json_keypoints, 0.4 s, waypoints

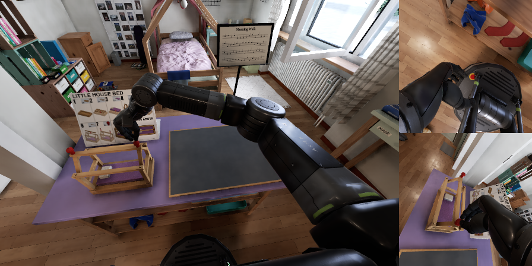R 460 181 1039, 0 1 -100, 30 95 1, 0, tips 16 39 124, 21 55 126, 4 55 126, -12 74 121, -28 75 109. L 69 259 510, -6 -76 -65, -42 -57 71, 60, tips 15 -9 124, 21 -84 126, 4 -84 125, -12 -85 122, -28 -87 109. Base. Head -8 46. Camera 75 -9 1437, 68 -10 -73, -14 -99 0
{"right": {"points": [459.9, 180.2, 1158.9, 456.9, 171.2, 1038.8, 463.1, 190.7, 1038.9], "thumb": [15.9, 39.2, 124.2], "index": [20.7, 54.7, 125.8], "middle": [4.2, 54.6, 125.8], "ring": [-12.1, 73.6, 121.2], "little": [-27.9, 75.1, 109.3]}, "left": {"points": [76.2, 350.1, 587.3, 51.5, 236.2, 538.0, 85.5, 281.6, 481.3], "thumb": [14.8, -9.2, 124.2], "index": [21.0, -84.5, 125.7], "middle": [4.1, -84.2, 125.4], "ring": [-12.4, -84.9, 121.6], "little": [-27.9, -86.9, 109.0]}, "base": [0.0, 0.0, 0.000], "head": [-0.139, 0.802]}

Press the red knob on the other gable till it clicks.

{"right": {"points": [459.6, 180.1, 1146.7, 458.3, 170.8, 1026.6, 464.5, 190.2, 1026.8], "thumb": [15.3, 38.5, 124.8], "index": [20.6, 54.0, 125.7], "middle": [4.2, 55.0, 125.8], "ring": [-12.5, 74.2, 121.4], "little": [-27.8, 75.3, 109.3]}, "left": {"points": [75.5, 350.6, 587.2, 51.2, 236.7, 537.7, 85.9, 282.1, 481.2], "thumb": [14.8, -8.9, 124.2], "index": [21.0, -84.3, 125.6], "middle": [4.1, -84.0, 125.4], "ring": [-12.5, -84.7, 121.6]}, "base": [0.0, -0.1, 0.000], "head": [-0.136, 0.793]}
